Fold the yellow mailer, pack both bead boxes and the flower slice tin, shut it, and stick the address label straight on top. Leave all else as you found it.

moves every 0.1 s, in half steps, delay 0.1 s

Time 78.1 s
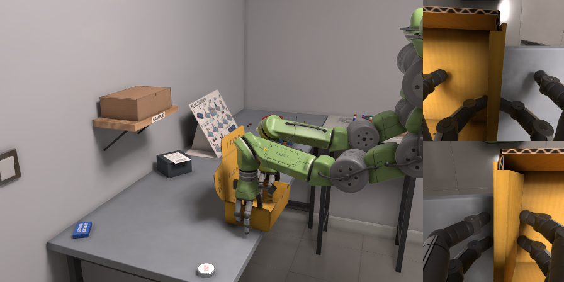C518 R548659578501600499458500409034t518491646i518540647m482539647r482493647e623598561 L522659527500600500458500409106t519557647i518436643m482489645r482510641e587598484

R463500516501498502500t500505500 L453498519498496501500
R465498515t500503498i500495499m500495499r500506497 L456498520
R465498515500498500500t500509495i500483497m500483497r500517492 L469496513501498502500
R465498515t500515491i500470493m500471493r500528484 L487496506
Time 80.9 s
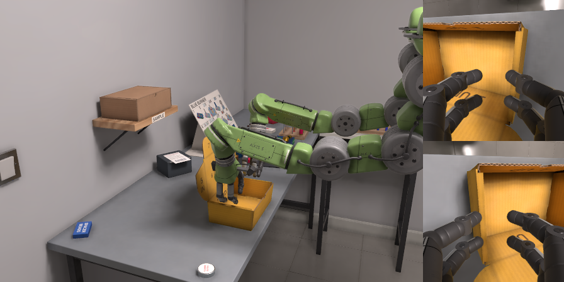C518 R533639577481588457464453420029t518478647i518524646m482524646r482478646e616589573 L513638533519588543464547419028t519522647i518478647m482478647r482522646e574589480

R502496495482500509500
R501498497
L502498499500500500500
hold
hold
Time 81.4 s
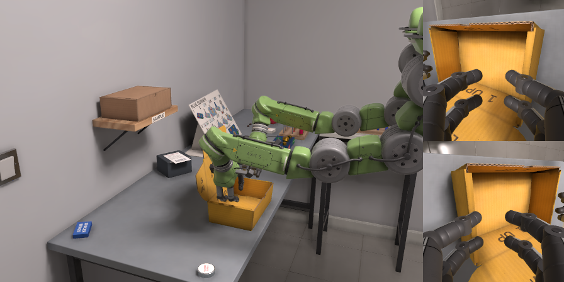C518 R533638577478584450466445424028t518478647i518522646m482522646r482478646e617590574 L513637534522584550465554424028t519522647i518478647m482478647r482522646e573589478

L504500498
R505498502 L505498497
L505496497
R504498500
L504498498
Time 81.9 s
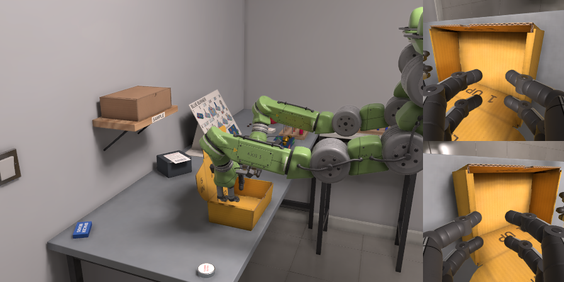C518 R533638577478584450466445424028t518478647i518522646m482522646r482478646e617590574 L514637534522584549465554423028t519522647i518478647m482478647r482522646e574589478

hold
L501500497
R501502497 L499506494
R501506493 L499512489
R500508491 L500516491
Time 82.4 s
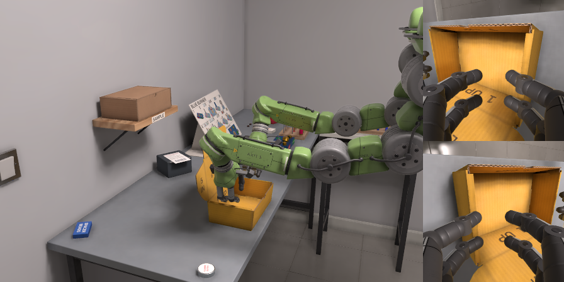C518 R533639577478584450466445424028t518478647i518522646m482522646r482478646e617590574 L514638533522584549465554423028t519522647i518478647m482478647r482522646e573589478

R500508491 L500516496
R499510494 L502516499
R501514497 L503518501
R502518499 L503524501
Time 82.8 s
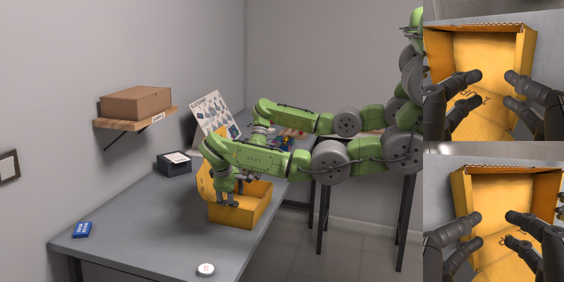C518 R533640575478584450466445424027t518479646i518522646m482522646r482479646e617591574 L513641532522584550465554424024t519519646i518478647m482478647r482519645e573590477

R502524499 L504528500t499505502r500504502
R502528499t500496501r500497501 L504528503t499507503r500506503
R501534497t500493502r500495502 Lt499510504r500509504
Rt500491503r500492503 Lt499512504r500511504
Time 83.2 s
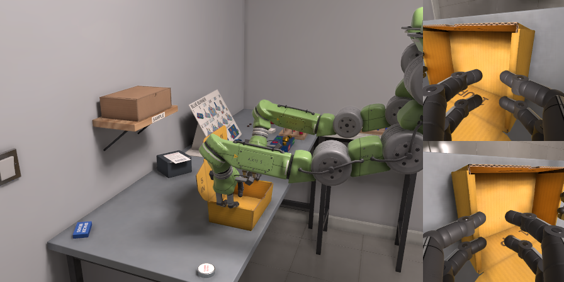C518 R533642576477584451467445423022t518485644i518522646m482522646r482484644e616591574 L513642531521584549465554423020t519514644i518478647m482478647r482515644e572590478

R499528494t500488504r500489504 Lt499514504r500512504
Rt500486505r500487505 Lt499515504r500513504
Rt500484505r500486505 Lt499516504r500515504
Rt500482506r500484506 L504524504t499517505r500515505
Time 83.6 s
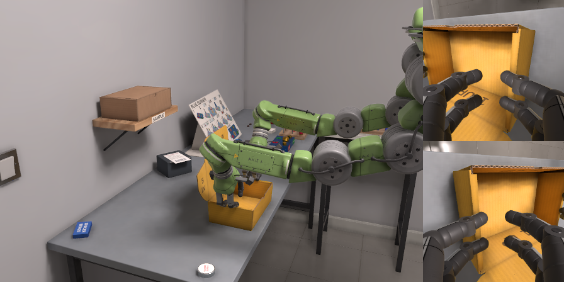C518 R533642576477584451466446423021t518486643i518522646m482522646r482485643e616591574 L513642531521584549465553423022t519516645i518478647m482478647r482517645e572590478

Rt500481506r500483506 Lt499517505r500516505
Rt500480506r500482506 Lt499518505r500516505
R500524496t500479505r500481505 L504522503t499518504r500517504
R500520496t500478505r500480505 L503518501t499519504
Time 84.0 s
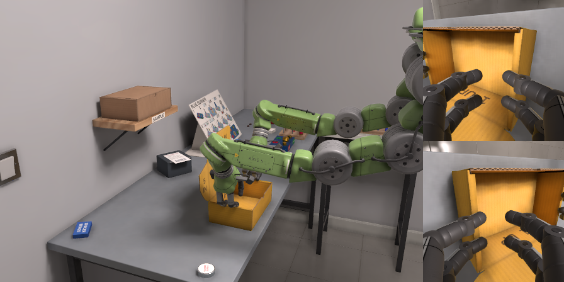C518 R533642576476584451466446423023t518483645i518522646m482522646r482483645e616591574 L513641532521584550465554423024t519519646i518478647m482478647r482519646e572590478

R501516497 L503514501r500517503
R502512499t500479504r500481504 L503508501t499518503
R502510499 L502504499
R503504501499500498500t500481503r500483503 L501500497
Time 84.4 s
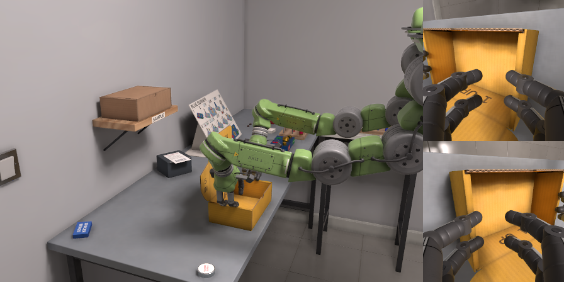C518 R533641575477584450466445424029t519478647i518522646m482522646r482478647e616591574 L514640532522584550465554423030t518524647i518478647m482478647r482524648e573590478

R504492503 L500488496t499513502
R504478504t500485502r500487502 L502474495t500510502r500508501
R506480504t500489501r500492500 L504478498t500496499i500504499m500503499r500493498
Rt500509498i500496499m500497499r500512497 L504488500t501480495i500513496m500512496r500477494
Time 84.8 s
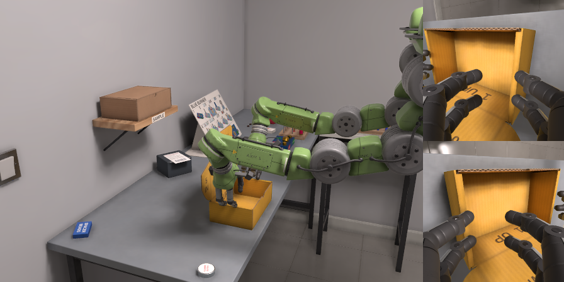C518 R532637575478584450465445424044t519462650i518522646m482522646r482464650e617589573 L513637532522584549466554423042t518536649i518478647m482478647r482534649e573588477

Rt500524494i500486495m500486495r500528492 Lt501493498i500499500m500500501r500493498
Rt500507497i500500501m500501500r500508497 Lt501495499m500497501r500497499
Rt500503499i500504501r500503499 Lr500503501
Rt500499501m500508503 Lt500498500
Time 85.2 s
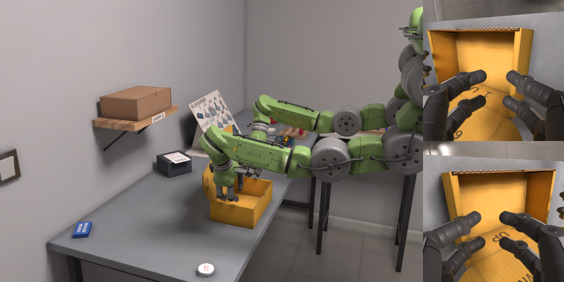C518 R533637575477584450466445424024t519476646i518516645m482516645r482481645e617589573 L513636532522584549465554423027t519523647i518480646m482480646r482522646e573588477

Rr500499501
R500502500
Rt500501500 L503500501
hold
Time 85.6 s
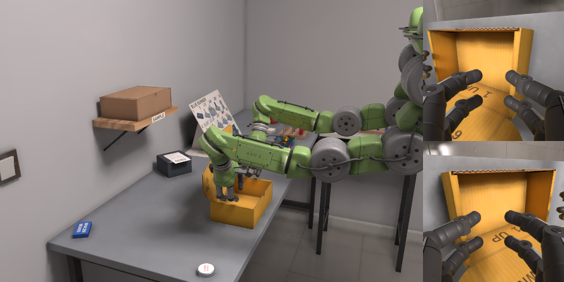C518 R533637575478584450466445424029t519478646i518522646m482522647r482478647e617589574 L513636532522584549465554423028t519522646i518478647m482478646r482522647e573588477

hold
hold
R506476508500498500500 L504478496498496501500t500505500i500495500m500495500r500505500
R510456515 L505462487494492501500t500511500i500489500m500489500r500511500
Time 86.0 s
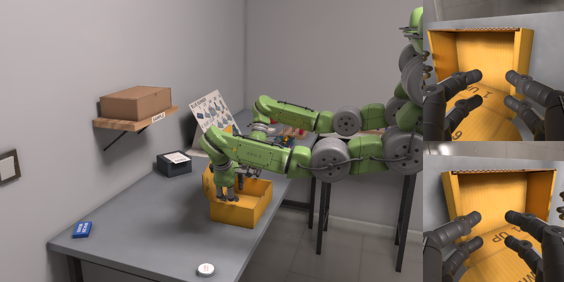C518 R533635576478584450466445423028t519478646i518522646m482522647r482478647e617589574 L513635532522584549466554423029t519523647i518477647m482477646r482523647e574588477

R508464512 L494476456486488503500t500516500i500484500m500484500r500515500
L480502423479484504500t500517500i500482500m500482500r500518500
L474516406477482503500t500514500i500485500m500485500r500515500
L471518405475480503500
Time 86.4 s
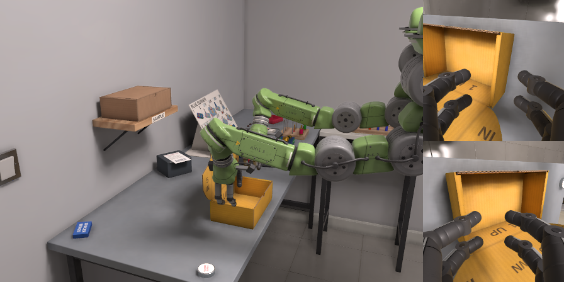C518 R534631578478584450466445423028t519478646i518522646m482522647r482478647e617587575 L509633518515591540474542413067t519542647i518459647m482459647r482541647e575587474

L471518405475480503500
L473516404476482505500
L473516404474482506500
L474518406473480504500
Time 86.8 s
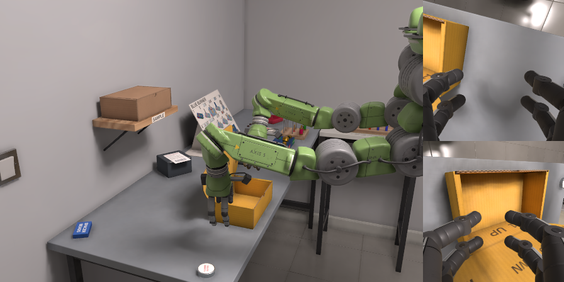C518 R534631577478584450466445423028t519478646i518522646m482522647r482478647e616587575 L502638497507597524487525404075t519546647i518454647m482455647r482546647e574587470

L472518407473480504500
L472518407474480506500
L472518407476480505500
L472516411476482505500
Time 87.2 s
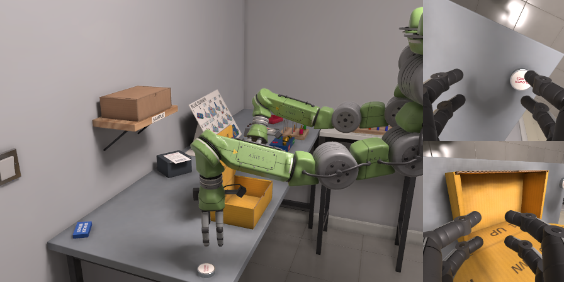C518 R534631578478584450466445423028t519478646i518522646m482522647r482478647e616587575 L496642476502600507501507400075t519546647i518454647m482455647r482546647e571588466

L484508445484490504500
L496500482
R504498500
L504498503
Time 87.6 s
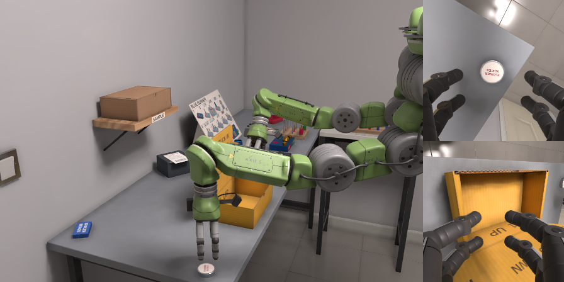C518 R534631577478584450466445423028t519478646i518522646m482522647r482478647e617587575 L493643468500600500506500400075t519546647i518454647m482455647r482546647e570588465

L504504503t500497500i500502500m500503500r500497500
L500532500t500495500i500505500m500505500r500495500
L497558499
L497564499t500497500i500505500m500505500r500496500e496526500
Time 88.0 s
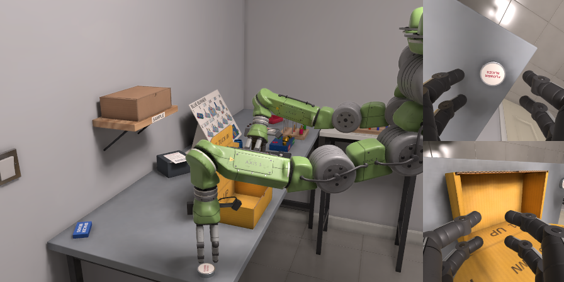C518 R534631577478584450466445423028t519478646i518522646m482522647r482478647e617587575 L493650468501600500505500400068t519542647i518458647m482458647r482542647e570590465

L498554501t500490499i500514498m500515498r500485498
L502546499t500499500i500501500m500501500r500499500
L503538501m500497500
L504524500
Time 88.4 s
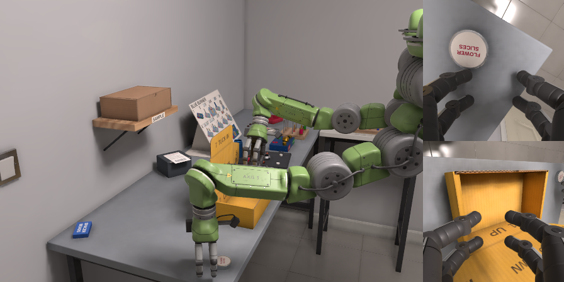C518 R534631577478584450466445423028t519478646i518522646m482522647r482478647e617587575 L492661468501600500505500400059t519538646i518463647m482463646r482537647e569594465

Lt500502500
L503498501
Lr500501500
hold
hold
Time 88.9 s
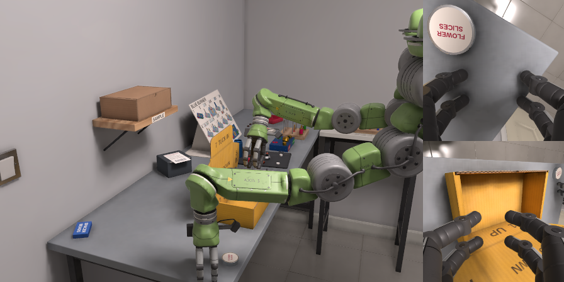C518 R534631577478584450466445423028t519478646i518522646m482522647r482478647e616587575 L492662468500600500505500400064t519540646i518460647m482460646r482540647e569595465

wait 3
L504472500
L506450504
L520454513500504500500
L537472524500510500500
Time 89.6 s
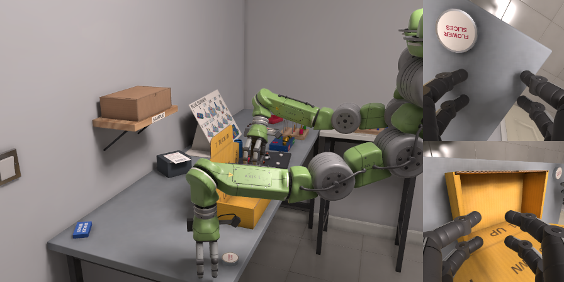C518 R534631577478584450466445423028t519478646i518522646m482522647r482478647e616587575 L493655469500600500505500400064t519540646i518460647m482460646r482540647e571593465

L551486535500516500500
L555494540500518500500
L555498540499518498500
L551504535499516498500
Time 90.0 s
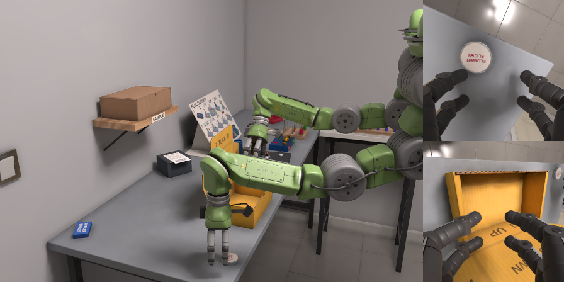C518 R534631577478584450466445423028t519478646i518522646m482522647r482478647e616587575 L503653476499600500493500400064t519540646i518460647m482460646r482540647e582597467

L533518522502512499500
L513530509
L504536503
L502536499
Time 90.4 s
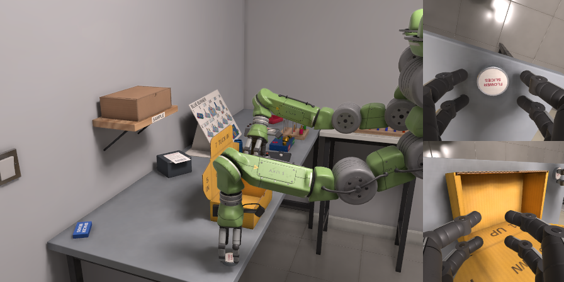C518 R534631577478584450466445423028t519478646i518522646m482522647r482478647e616587575 L509658481500600500486500401064t519540646i518460647m482460646r482540647e585600468

L502522499
hold
hold
hold
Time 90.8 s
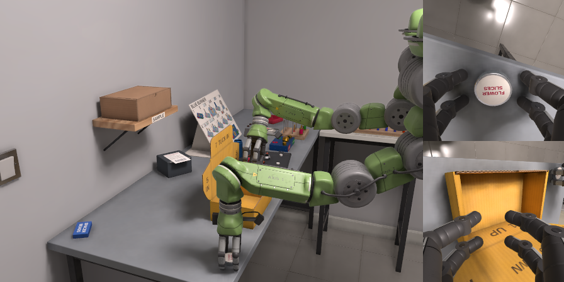C518 R534631577478584450466445423028t519478646i518522646m482522647r482478647e616587575 L509662481500600500487500401064t519540646i518460647m482460646r482540647e585601468

Lt500494500i500506500m500506500r500494500
Lt500489500i500511500m500511500r500489500
Lt500488500i500512500m500512500r500488500
Lt500499500i500502500m500502500r500498500
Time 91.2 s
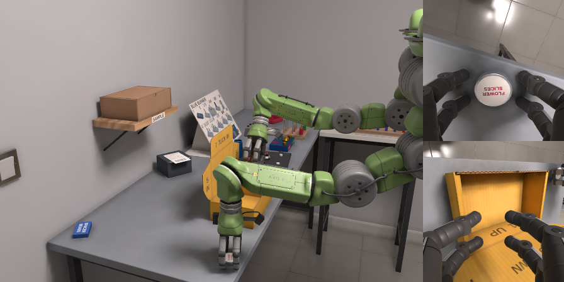C518 R534631577478584450466445423028t519478646i518522646m482522647r482478647e616587575 L509662481500600500487500401050t519533647i518467647m482466646r482534647e585601468

Lt500495499i500508498m500507499r500493498
Lt500498500i500503500m500502500r500497500
Lt500495500i500504500m500505500r500495500
Lt500499500i500502500r500498500
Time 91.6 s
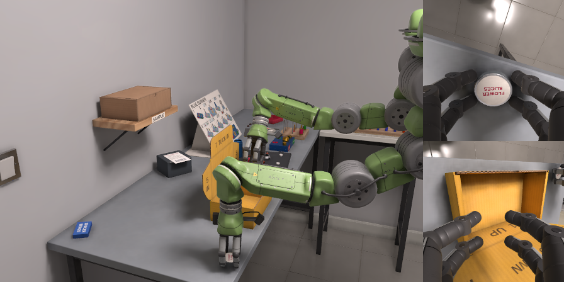C518 R534631577478584450466445423028t519478646i518522646m482522647r482478647e616587575 L509662481500600500487500401038t519528646i518473646m482472646r482527646e585601468

Lt500495499i500508498m500508498r500492498
Lt500499500i500501500m500501500r500499500
Lt500496499i500505499m500505499r500494499
Lr500495499
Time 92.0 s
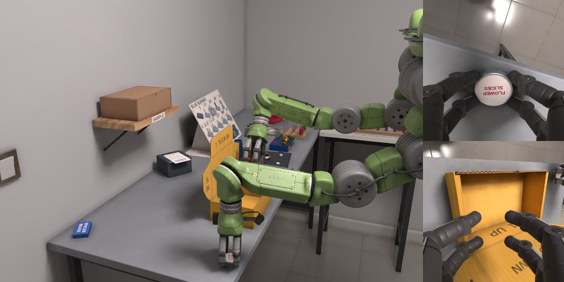C518 R534631577478584450466445423028t519478646i518522646m482522647r482478647e616587575 L509662481500600500487500401033t519525646i518476646m482475646r482525646e585601468

Lt500498499i500504499m500503499r500496499
Lt500499500i500503499
hold
Lt500498500i500504499m500504499r500495499
Lm500505499
hold
Li500505499
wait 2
L502478499i500504499r500494499
L502454499t500497499
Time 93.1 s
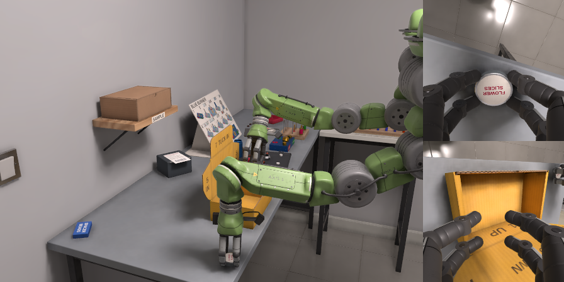C518 R534631577478584450466445423028t519478646i518522646m482522647r482478647e616587575 L509661481500600500487500401031t519524646i518477646m482476646r482525646e585600468

L502438499m500504499
L503436501
L503458501t500497499i500506499m500506499r500493498
Lt500496499i500507498m500507498r500492497
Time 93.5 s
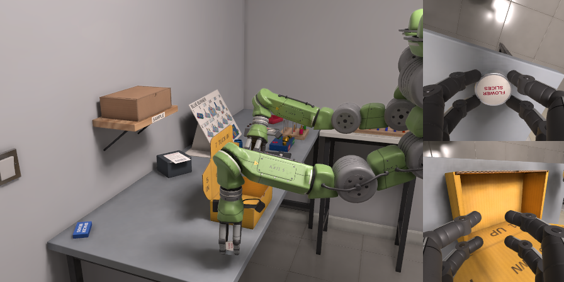C518 R534631577478584450466445423028t519478646i518522646m482522647r482478647e616587575 L509649481499600500487500401031t519524646i518477646m482476646r482524646e585596468

Lr500491497
hold
Li500507498r500492498
hold
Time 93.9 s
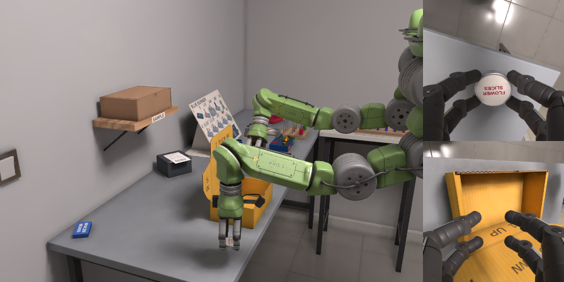C518 R534631577478584450466445423028t519478646i518522646m482522647r482478647e616587575 L509649481500600500487500401030t519524646i518477646m482476646r482524646e585596468

R521502519511500495500 L509490522500502500500
R552508550530500488500 L521476561500508500500e505496520
R575512575542502481500 L528462589498512501500e504492531
R583512582546502480500 L532454596500512500500
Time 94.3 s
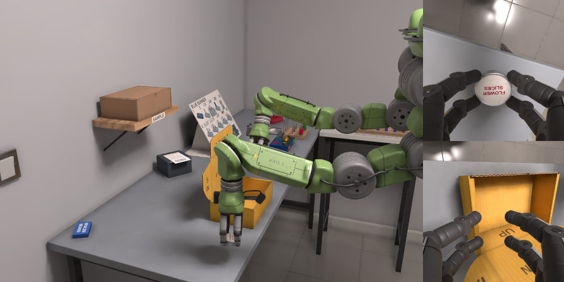C518 R541633585483591462463459417028t519478646i518522646m482522647r482478647e620588573 L511646489500600500483500401030t519524646i518477646m482476646r482524646e586595472

R583514582547502479500 L532454596502512499500
R580516581547502479500 L530458592500512500500
R562510563539502483500 L527462596500512500500
R530504530520502490500 L528470598502512499500
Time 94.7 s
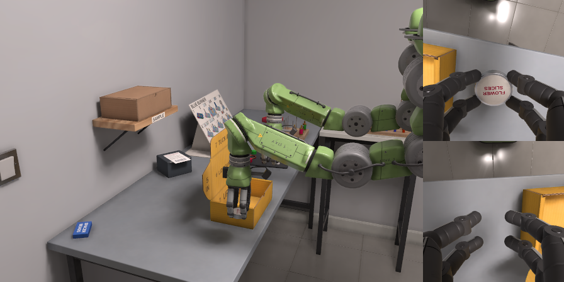C518 R558636603497600494458494410028t519478646i518522646m482522647r482478647e627591571 L518636510499600499474499403030t519524646i518477646m482476646r482524646e587590479

L531482599502514499500
L532498600500514500500
L531516599500512500500
L531530594502512499500
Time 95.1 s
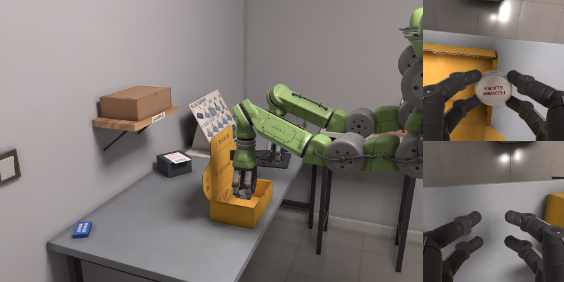C518 R560637605500600499457500410028t519478646i518522646m482522647r482478647e627591570 L524634532500600499465499406030t519524646i518477646m482476646r482524646e586587489

R504498498 L524530571502510499500
Re498498501 L512516532e497512517
L504502504
L502498495t500497499i500506499m500505499r500493499
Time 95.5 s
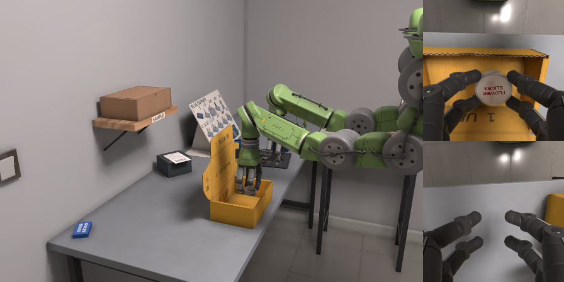C518 R560637606500600499457499410028t519478646i518522646m482522647r482478647e627591570 L528639544500600499460499409030t519524646i518477646m482476646r482524646e585589494

Lt500498499i500504499m500504499r500495499
hold
hold
L500500496
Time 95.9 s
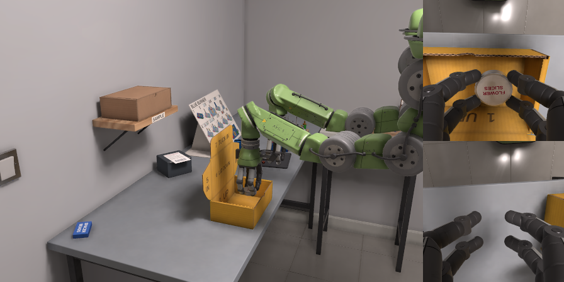C518 R560637605500600500457500410028t519478646i518522646m482522647r482478647e627591570 L528639544500600499460500408031t519524646i518477646m482476646r482524646e585589493

hold
hold
hold
L502526499
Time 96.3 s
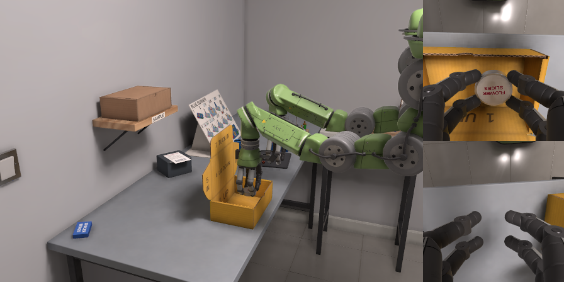C518 R560637605500600499457499410028t519478646i518522646m482522647r482478647e627591570 L528639543500600499460500408031t519524646i518477646m482476646r482524646e585589493

L500554500
L500566500r500494498
L500562500t500497499i500506498m500506499r500493498
L502554499t500496499i500507498r500492498
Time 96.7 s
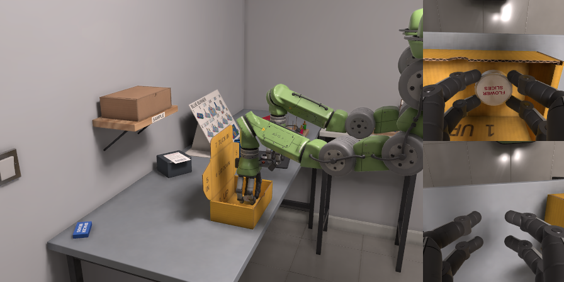C518 R560637605500600499457499410028t519478646i518522646m482522647r482478647e627591570 L528651544501600499460499408031t519524646i518477646m482476646r482524646e586594493

L501544497m500507498
L501532497
L502522499r500491498
L502510499t499497499i500505498m500505498r500493498
